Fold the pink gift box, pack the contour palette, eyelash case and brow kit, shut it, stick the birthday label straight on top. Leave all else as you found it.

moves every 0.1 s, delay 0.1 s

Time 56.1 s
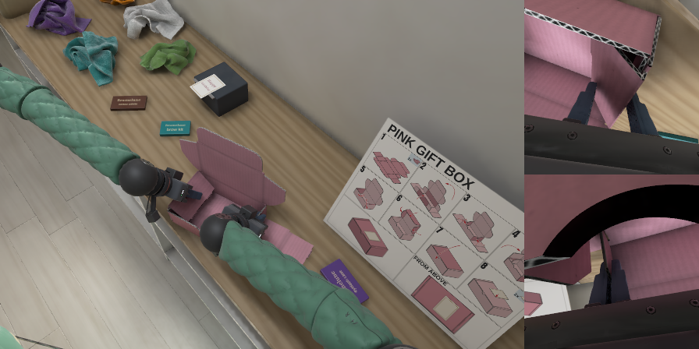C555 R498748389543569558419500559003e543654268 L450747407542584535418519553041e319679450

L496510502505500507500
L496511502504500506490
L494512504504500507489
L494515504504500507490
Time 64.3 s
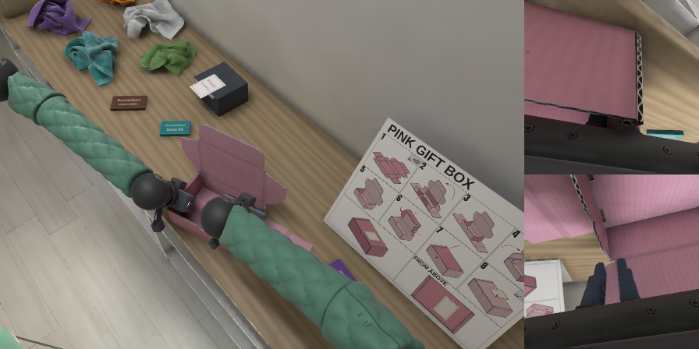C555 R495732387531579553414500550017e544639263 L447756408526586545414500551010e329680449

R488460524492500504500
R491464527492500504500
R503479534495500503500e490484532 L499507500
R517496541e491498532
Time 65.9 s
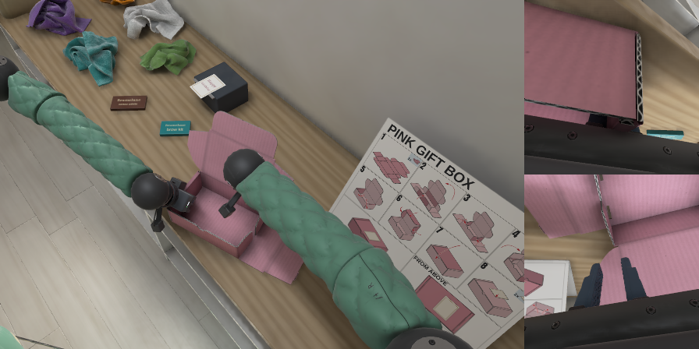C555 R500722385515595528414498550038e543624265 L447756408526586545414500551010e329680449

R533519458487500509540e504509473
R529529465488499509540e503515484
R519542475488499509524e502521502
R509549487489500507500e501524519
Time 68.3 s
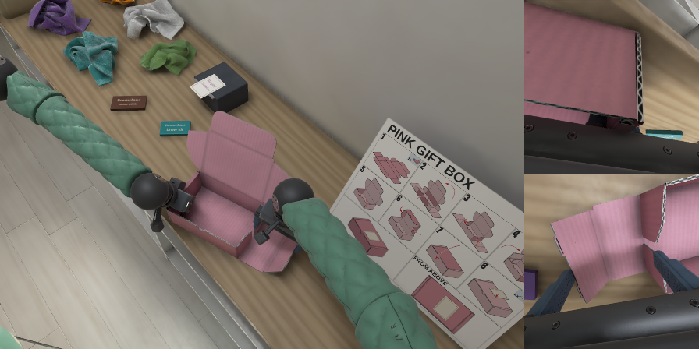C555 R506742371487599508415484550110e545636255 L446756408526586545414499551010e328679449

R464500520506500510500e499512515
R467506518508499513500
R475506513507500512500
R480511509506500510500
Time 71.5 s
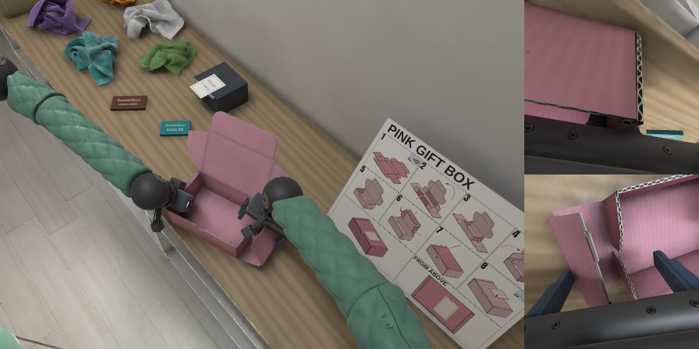C555 R496744378477596515418473549110e545640260 L446756408526586545414500551010e328679449

R502493498504500506500
R511509492503500506500
R513521490502500505500
R505526494501500504500e500517501
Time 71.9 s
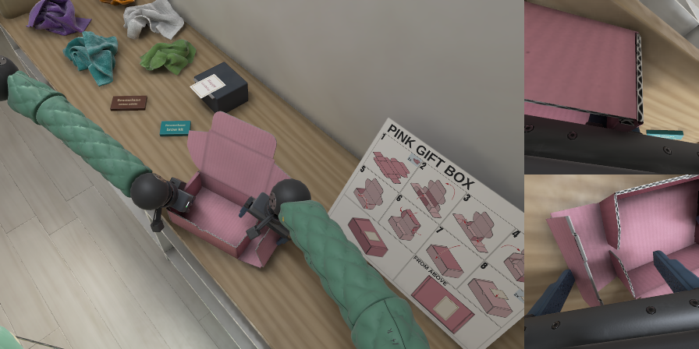C555 R498744377469594518420465548110e545642255 L446756408526586545414499551010e329680449

R495521501500499502500e499512512
R486503508
R483486509500500499500
R481476510504502498500
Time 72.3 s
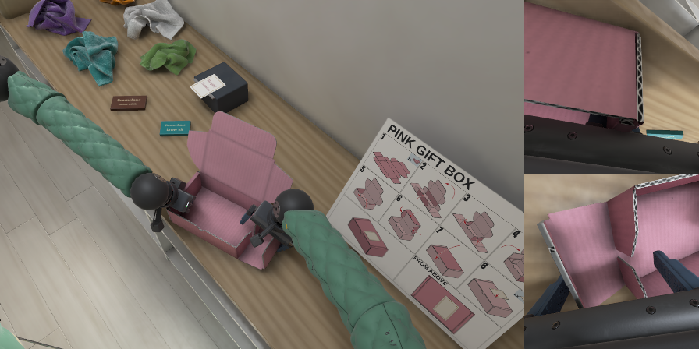C555 R497750377468593518420463548110e545646256 L446756408526586545414499551010e328680450

R480478510507503497500
R482482510511505495500
R483484509515507493500
R483487508517508492500
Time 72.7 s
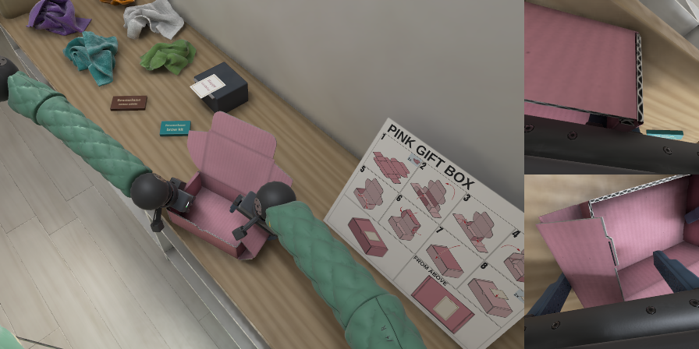C555 R491742381476592530420464548110e545642256 L446756408526586545414499551010e329680449

R484489508517508493500
R484492508516507494500
R486494507513506495500
R490497505509504497500
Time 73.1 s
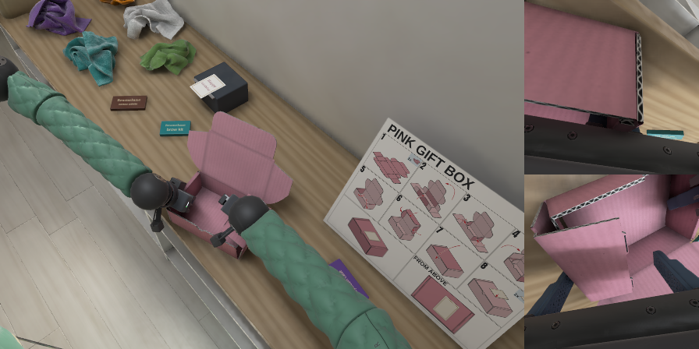C555 R485738384489585552421461548110e546644253 L446756408526586544414499551010e329680449

R495498503
hold
R498499500501500500500
hold
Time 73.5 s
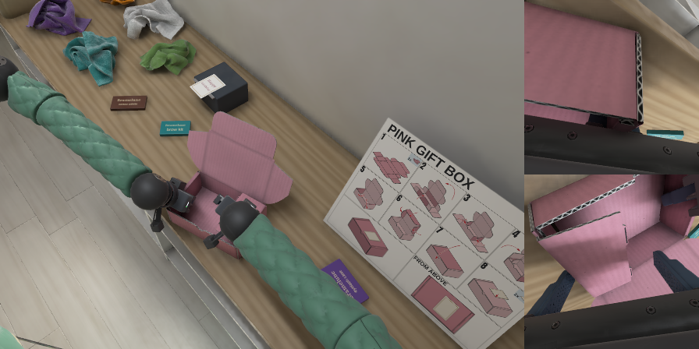C555 R483737385492582557422460548110e546648252 L446756408526586544414499551010e329680449

hold
R499496499504501504500
R500493499509502507500
R501492498511503509500
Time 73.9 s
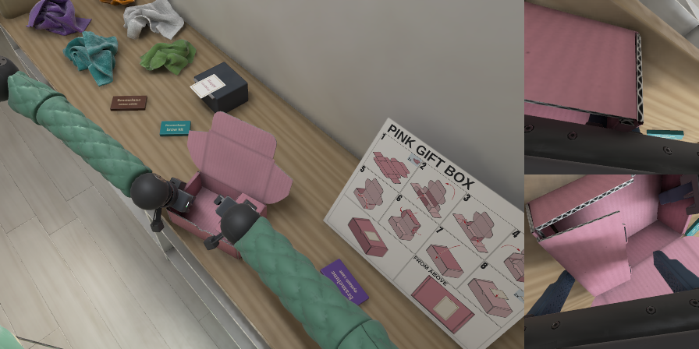C555 R483737385490579560424455547110e546649250 L446756408526586544414500551010e329680449

R501493497511503508466
R505499496507502505500
R508505494
R503504497
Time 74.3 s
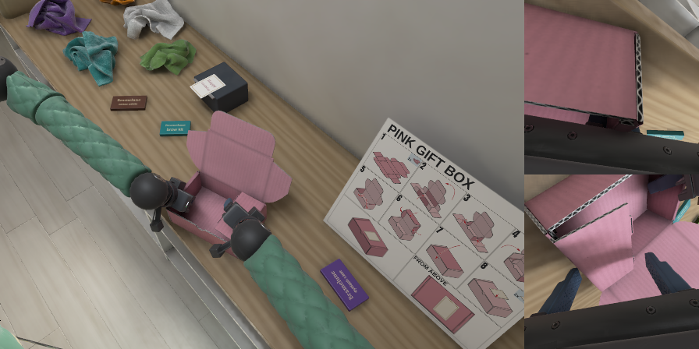C555 R486736383487571570429444543080e545656239 L446756408527586544414500552010e328680450

R499502500500499501488
R498504501498500497500
R496506501496500494500
R496509501495500492500
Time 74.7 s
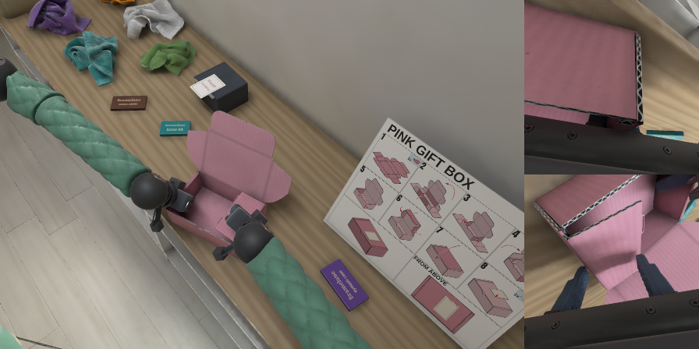C555 R488738383489572568427447544066e545656238 L446756408526586544414500551010e328680450

R497509501495499492493e500497522
R497512500494499490500e500495526
R497515501493500490491e500499527
R498514501493500490500e499502526
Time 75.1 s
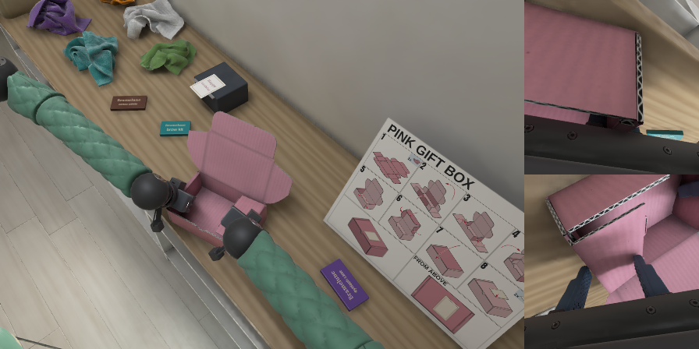C555 R488741382500578562421462548053e546654244 L446756408526586545414499551010e328680449

R496514501494499492500e498502526
R497512501495499493500
R498511501495500493490
R500511500494500492500
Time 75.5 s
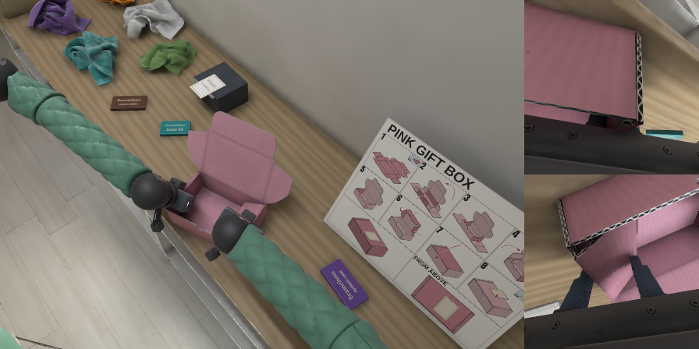C555 R489746382511583555417478551045e545653252 L446756408526586545414499551010e329680449

R499513500494499492490
R501513499495499493490
R500513499496500495490
R502514498496500495490
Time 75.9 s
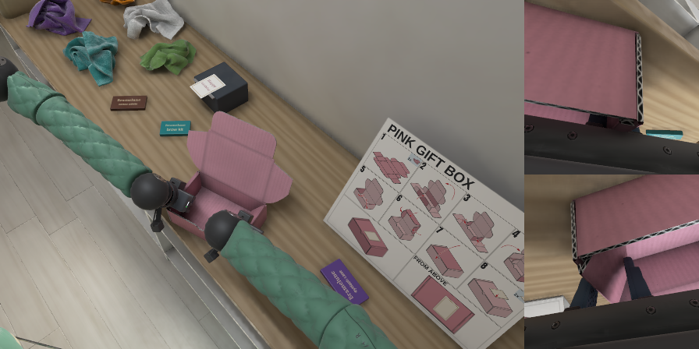C555 R490749381522585548415492552030e545653259 L446756408526586545414499551010e329680449

R502517497496499494490
R503514498496499494490
R502509498496500496490
R502504498497500497491
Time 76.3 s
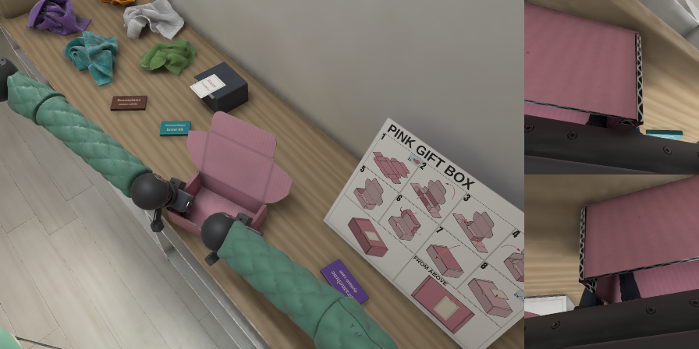C555 R492753380529585544414502551017e544654264 L446756408526586545414499551010e329680449

R501502499497501497500
R501501499498501497494
R500500500
R500500500498500498495
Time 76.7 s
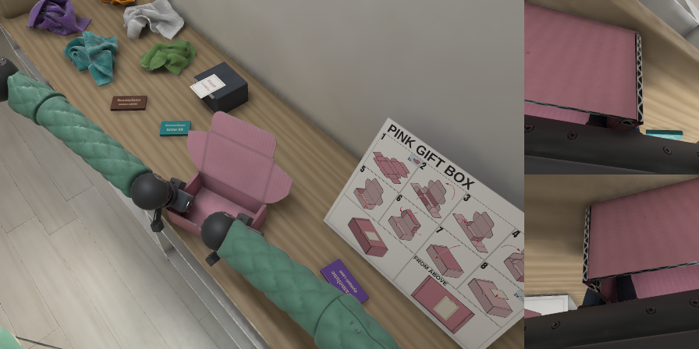C555 R492753380530585543414504551013e544653264 L446756408526586545414499551010e329680449

hold
hold
hold
hold
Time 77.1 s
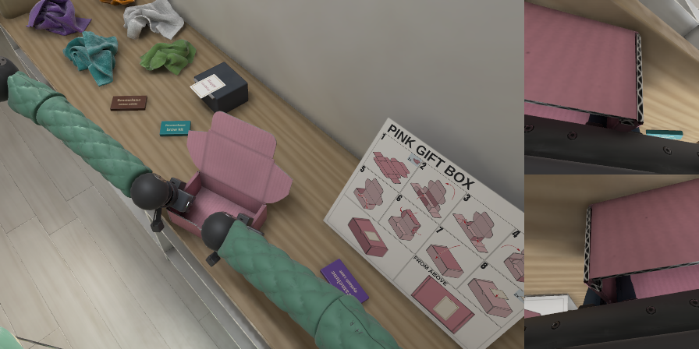C555 R492753380529585543414504551012e544653264 L446756408526586545414499551010e329680449

R499503500499501497500
R499507500
R499511501500501497500
R499514501500501497510
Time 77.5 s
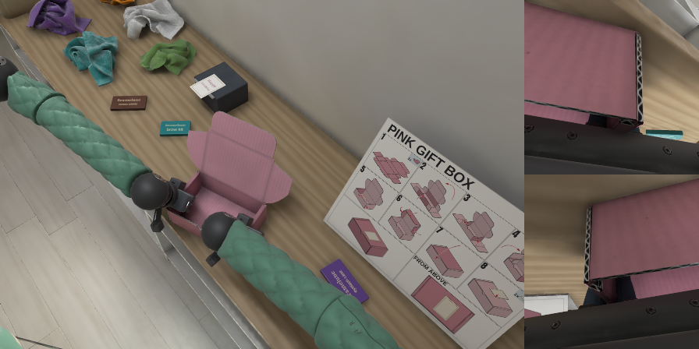C555 R492754380530585543414504551012e544653264 L446756408526586545414499551010e329680449

R499513500499501497497
R499512500499501497494
R500514501e498506512
R500516501
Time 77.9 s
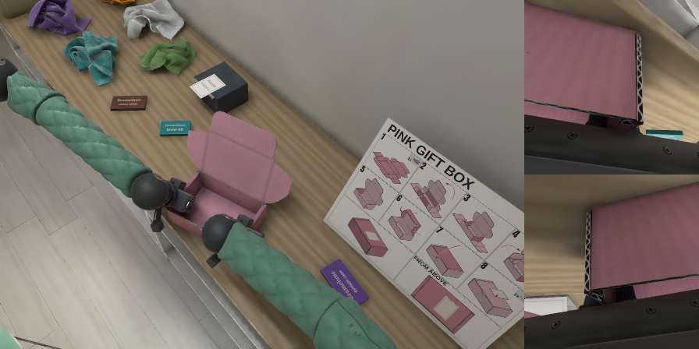C555 R492755380530585544414503551011e544654264 L446756408526586545414499551010e329680449

R500519501500501496500
R500522501
R500522501500501496500
R500520501500501495511
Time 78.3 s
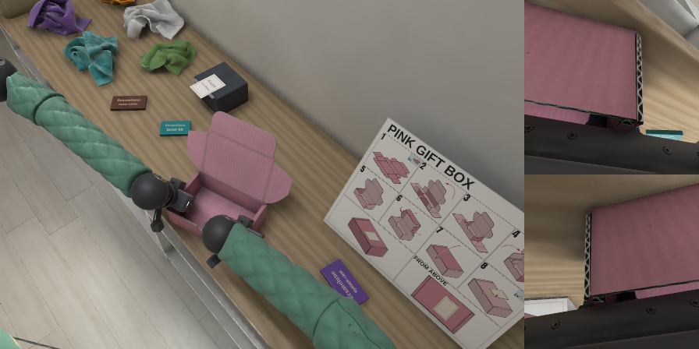C555 R492756380529585544414503551012e544654265 L446756408526586545414499551010e329680449

R500519502500501493500
R500519502499501491519
R500518502499501489500
R500518503499502488500
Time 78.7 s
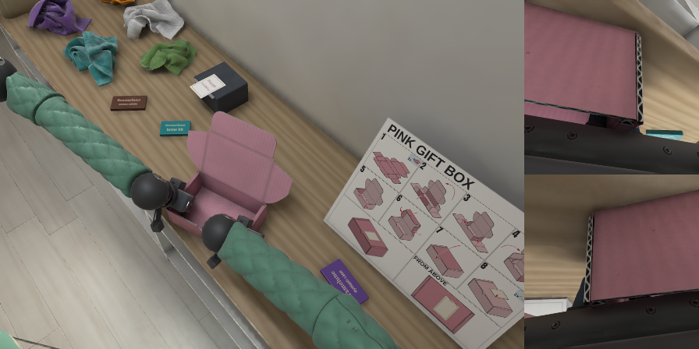C555 R492756379531586542413507549030e544654266 L446756408526586545414499551010e329680449

R499518504
R499518504503503491500
R499518504
hold
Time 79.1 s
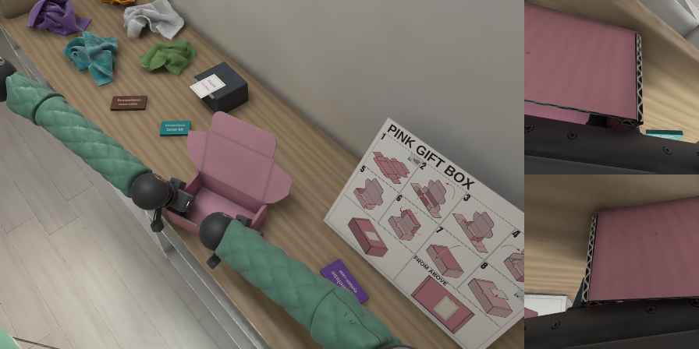C555 R493756379533586540413512548030e543653269 L446756408526586545414499551010e329680449

hold
R499514503504504495496 L499511500505501502512
R499510503504504497500 L498515499509502506519
R499506502504504498500 L498517499510501508500
R500502502504504498500 L499519499510500507500
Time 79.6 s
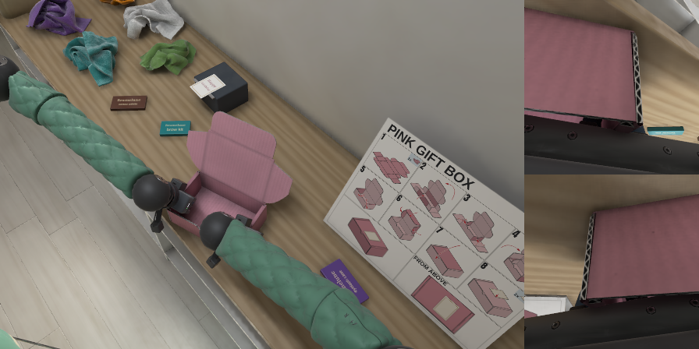C555 R492756379532586540413509548026e543653268 L446756409522586547416493553029e331679449

R500499501503503499500
R500496501503503500500 L501518499509498501500
hold
R501497499502501499500
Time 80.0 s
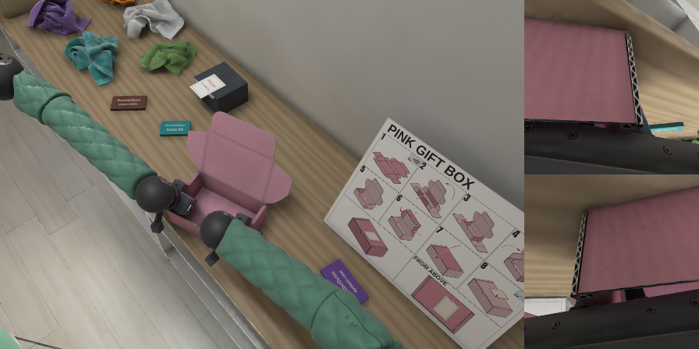C555 R492755380531586541414506551026e543654267 L445756408519586548417488554030e334678449

hold
L500518500
hold
hold
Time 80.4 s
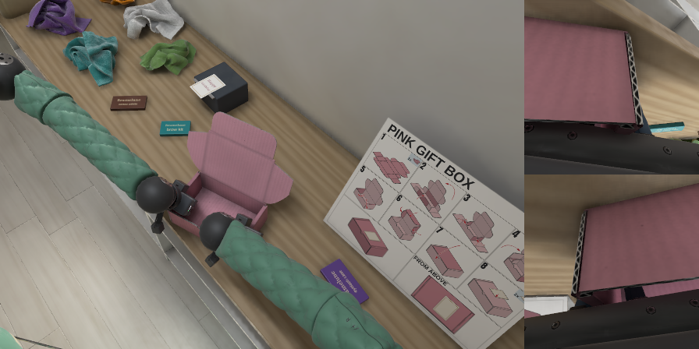C555 R492755380532585542414506551026e544654266 L446756408519586548417488554030e334678449

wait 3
R501501499
hold
R500500499
hold
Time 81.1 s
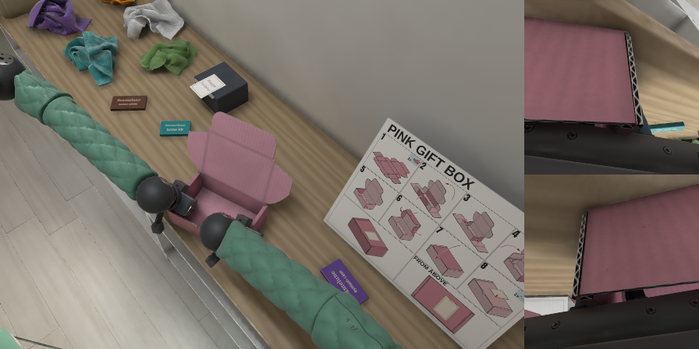C555 R492755380532585542414506551026e544654266 L446756408519586548417488554030e334678449

hold
L500512500505497498496
L499507500503497497500
L499501500502497496500
L498497500502498495500
